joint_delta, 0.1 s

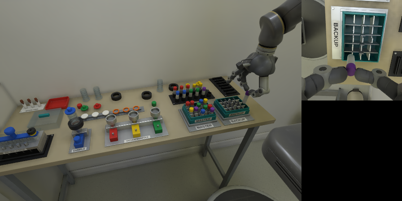R joints -35 2 -29 137 -11 48 -8, 397 41 122, 0 0 -100, 100 2 0, 10, tips 0 -19 158, 30 102 173, 0 15 160, -30 104 172. Torso joints 721. Base. Camera -103 547 554, 77 -12 -62, -18 -98 -4

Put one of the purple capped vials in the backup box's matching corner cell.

R503496499511494497502490t500503498i500500500m500496498r500496502
